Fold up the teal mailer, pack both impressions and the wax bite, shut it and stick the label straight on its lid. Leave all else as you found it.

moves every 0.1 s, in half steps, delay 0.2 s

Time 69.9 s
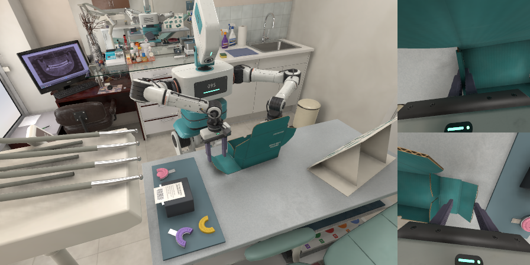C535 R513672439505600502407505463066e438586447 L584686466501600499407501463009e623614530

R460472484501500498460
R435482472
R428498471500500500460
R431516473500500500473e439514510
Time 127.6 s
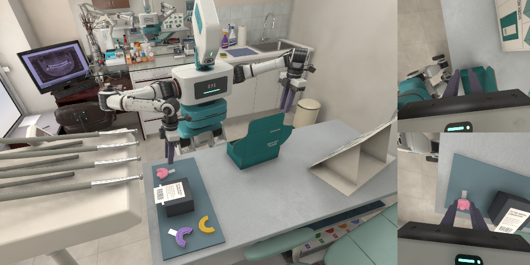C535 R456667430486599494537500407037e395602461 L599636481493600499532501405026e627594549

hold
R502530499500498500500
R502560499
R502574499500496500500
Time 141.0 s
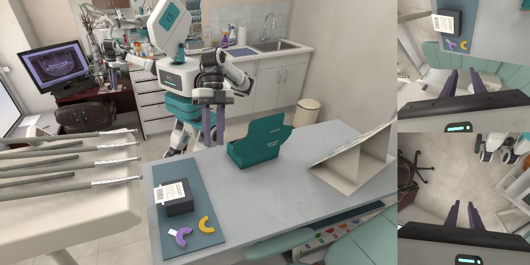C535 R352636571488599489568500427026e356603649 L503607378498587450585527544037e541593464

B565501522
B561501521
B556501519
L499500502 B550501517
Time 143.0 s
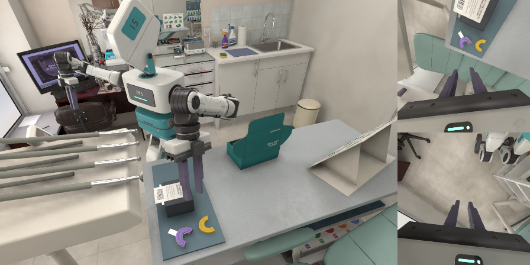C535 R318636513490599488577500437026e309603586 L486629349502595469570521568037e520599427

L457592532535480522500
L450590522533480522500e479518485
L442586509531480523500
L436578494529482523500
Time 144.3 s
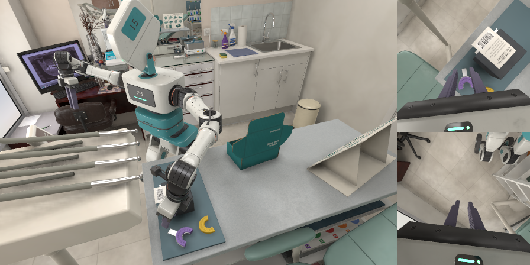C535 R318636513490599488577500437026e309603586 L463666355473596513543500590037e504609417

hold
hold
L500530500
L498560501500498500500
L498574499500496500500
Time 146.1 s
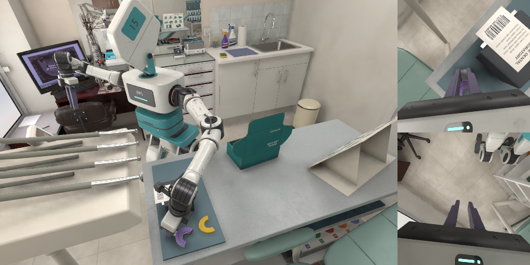C535 R318636513490599488577500437026e309603586 L463684355473596512542500591020e505616417

L500448500
L501470502
hold
hold
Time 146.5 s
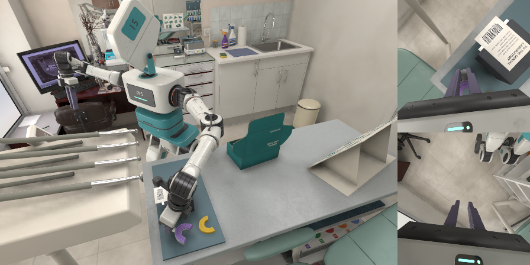C535 R318636513490599488577500437026e309603586 L463677355473596512542500591020e505614418

L500500500
L516482504
L544450511
L564428516498508494500
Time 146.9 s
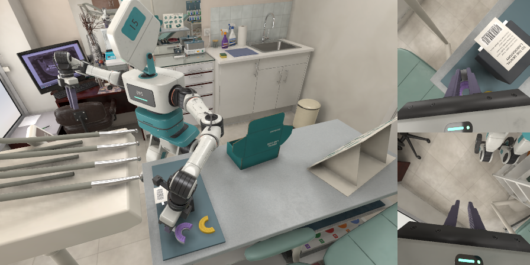C535 R318636513490599488577500437026e309603586 L463677355473596512542500591020e505614418

L566426514496522486500
L557428505492536479500
L551428499489546474500
L549424491486552471500
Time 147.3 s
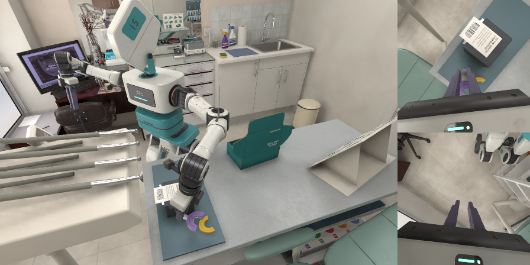C535 R318636513490599488577500437026e309603586 L476662357480597512551500586020e511609420

L543422482482552472500e485454506
L536420478478552473500
L531420475475552476500
L526420472474552480500
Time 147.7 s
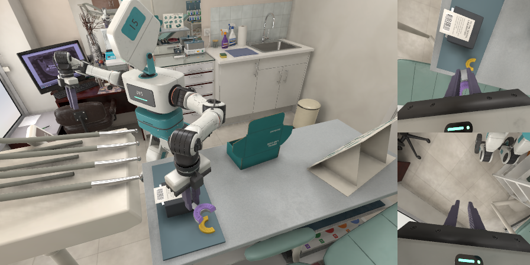C535 R318636512490599488577500437026e309603586 L486645355504600503579495561020e507600420

L521418470473552482500
L516416467471552485500
L512416466470554489500
L509416464469554492500
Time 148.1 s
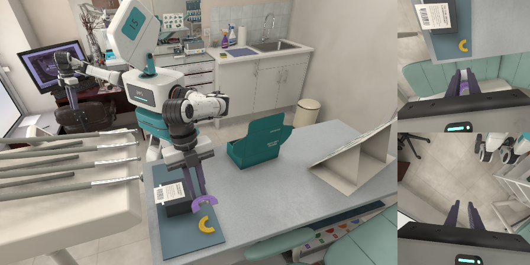C535 R318636512490599488577500437026e309603586 L491630349515597482594492532020e510594424

L507416465467552494500
L504434474474540496500
L501468489
hold
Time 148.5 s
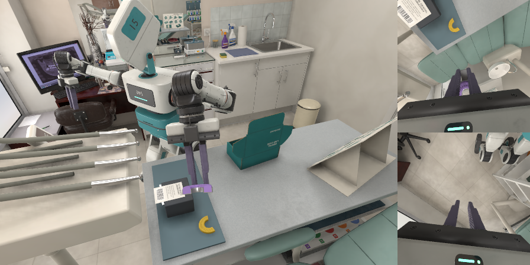C535 R318636513490599488577500437026e309603586 L493611342508589455599488494020e516592428

L499502498500500500500
hold
hold
hold
hold
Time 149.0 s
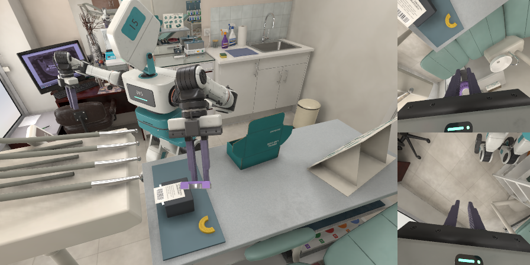C535 R318636513490599488577500437026e309603586 L493607340505587450598487487020e518592429

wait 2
L498502501 B497500500
B489500501
B479500502
B468500503
L503496503 B458500504
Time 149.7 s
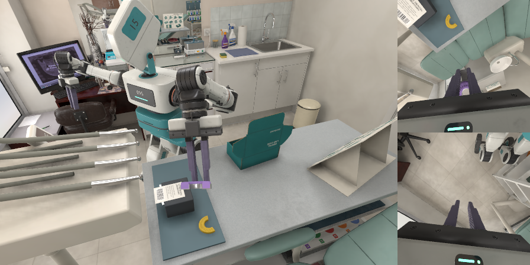C535 R319636513490599488577500437026e310603588 L494608342505587451598487487020e519592430

B449500504
B443500505
B438499506
B435499506
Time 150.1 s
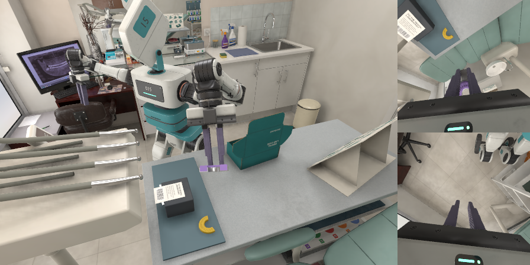C535 R330636526490599488578500438026e320603600 L506608356506587451598487488020e530592445

B434500506
B435500506
B437500506
B441500505
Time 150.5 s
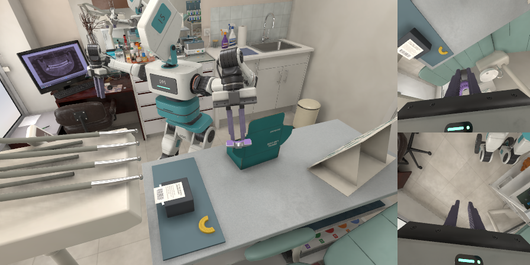C535 R346636548490599487579500439026e335603621 L526607381506587450599487490019e548592470

B448500504
B456499504
B465499504
B475500502
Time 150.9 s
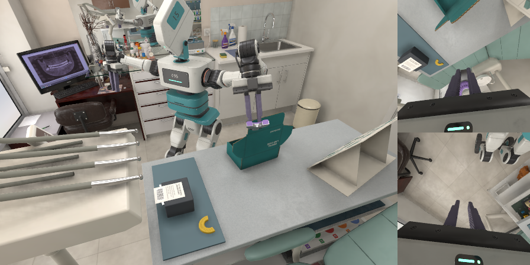C535 R361636568490599487580500440026e349603641 L544607404507587450599487491019e564592493

B486500501
B496500502
B502500506
B505500513
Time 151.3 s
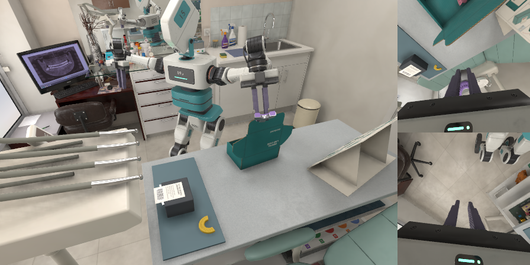C535 R368636577490599487581500441026e355603650 L552607414507587450599487492020e571592503

B507500521
L502500501 B509501529
B512501536
R501500498 L502500499 B514501543
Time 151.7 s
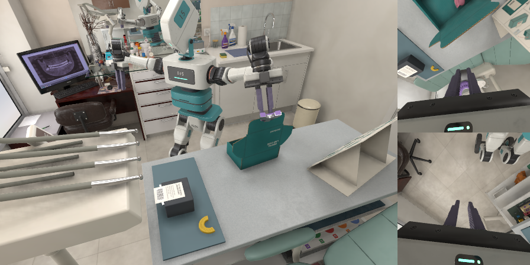C535 R368636571491599487583500444026e352603643 L557607415509587451599487496020e574592505

L502500499 B516500550
B518501556
B520501561
L502502499 B522501566
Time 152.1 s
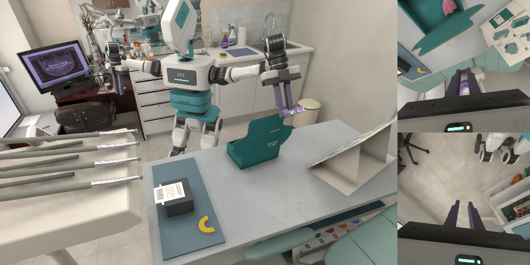C535 R371636550493599486589500455026e346603620 L579607421516587453599487509020e584592512

B524501571
R499500498 B525502575
R501500498 B526502577
B527502580
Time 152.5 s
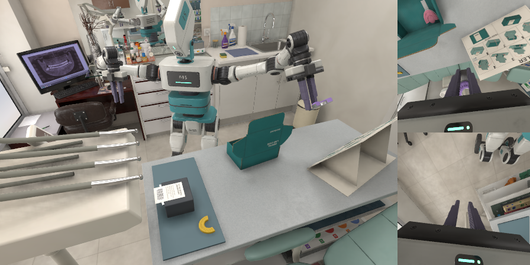C535 R379636520496599485596500474026e341603584 L609608435525587456595487528020e596593525

L501498502 B527502582
B527502583
B528502583
B528502582
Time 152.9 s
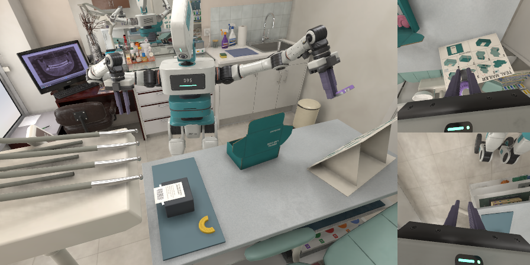C535 R396636490499599484600500494026e346602539 L638608455533587463587487547020e607593544

B527502581
L500500500 B526502579
B525502576
B524502572
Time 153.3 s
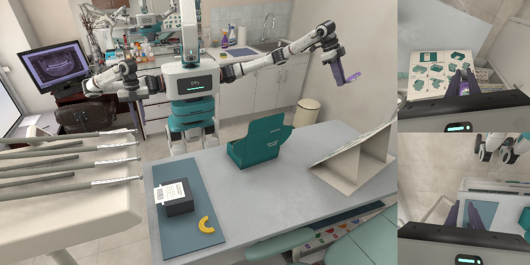C535 R422636461503599485598500520026e362602495 L666608488541587472573487568020e614593565

B523502568
B521501564
B519501559
R498500501 B517501553
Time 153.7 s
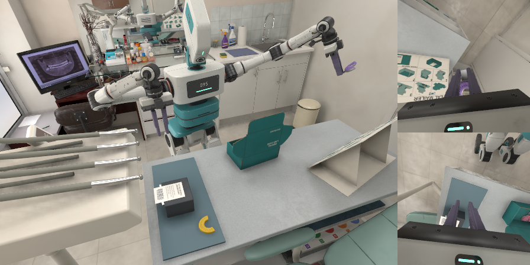C535 R456636439507599486590500544026e385602461 L685608526547587483553487584020e615593585

L499500498 B516501546
R498500501 B514500539
B511500532
L499498498 B508500525
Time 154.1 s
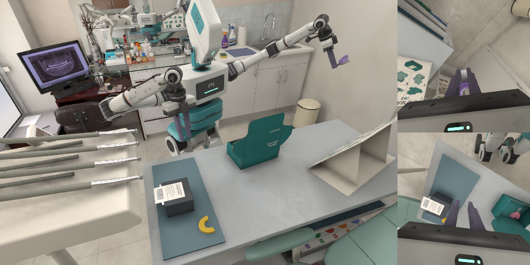C535 R480636429509599487582500558026e406603440 L691608553549587491539487591020e613593600

B505500517
R498500501 L499500496 B503500509
hold
hold
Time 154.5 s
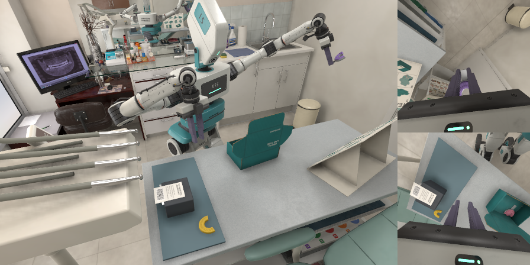C535 R492636426510599488577500564026e418603431 L693608566550587495531487594019e611592606

hold
hold
hold
L468512471502526506500
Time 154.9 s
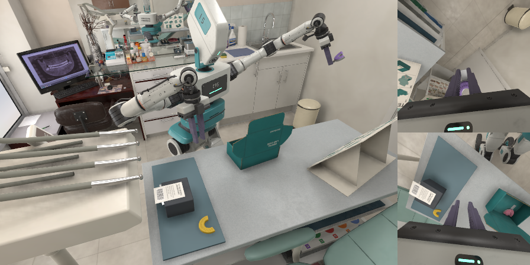C535 R492636426510599488576500564026e418603431 L693608566550587496531487594019e611592607

L436522445503552510500
L423526436505560511500
L420528434506562513500
L420528434507562513500
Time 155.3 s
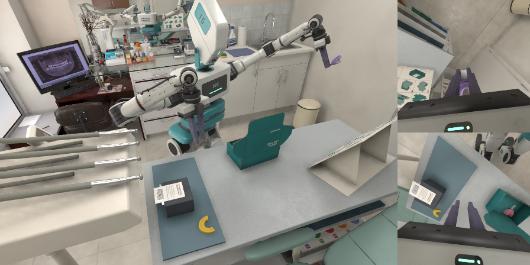C535 R492636426510599488576500564026e418603430 L684611558544589486553487584020e611595609

L421528436509562510500
L420526439509562510500
L420526439509562510500e503494489
L422526440510562508500
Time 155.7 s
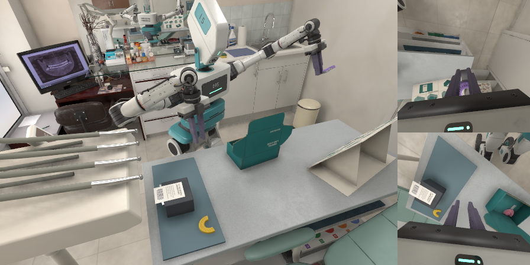C535 R492636426510599488576500564026e418603430 L667617544528593475586488550019e611597610

L423526442512562505500
L423526442511562503500
L425526443511562503500
L425526443513560501500
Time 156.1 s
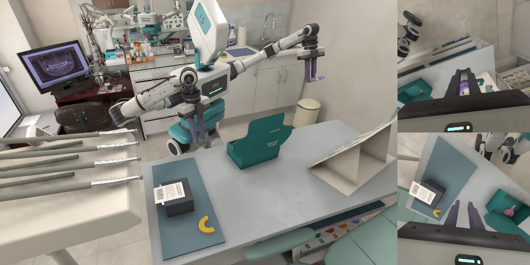C535 R492636426510599488576500564026e418603430 L650623532511596475599490505019e612596607

L425526443512560499500
L425526445512562499500e507488457
L427526445512562497500e504484453
L429526444509560496500e505486447
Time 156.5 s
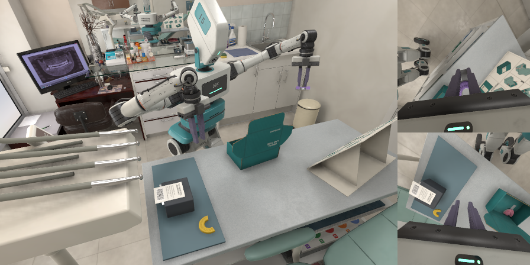C535 R492636426510599488576500564026e418603430 L634628519501598481591491459019e615595598

L429526444509560494500e504488443
L430524446509560494500
L429524444508560492500
L429526442508560490500
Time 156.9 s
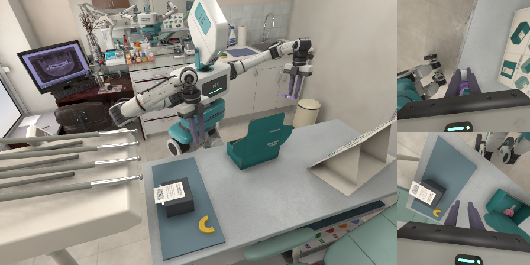C535 R492636426510599488576500564026e418603430 L618634507499599490562493422020e616592587

L431524442506560490500
L433524443504560491500
L433524443503560489500e485492434
L431526442501562487500e480490433
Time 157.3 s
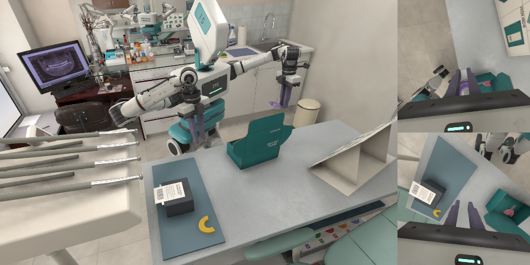C535 R492636426510599488576500564026e418603430 L603640495503600496520495402019e615590571

L432524439499562488500
L432524439499560490500
L432524439497560488500
L430524438495560489500
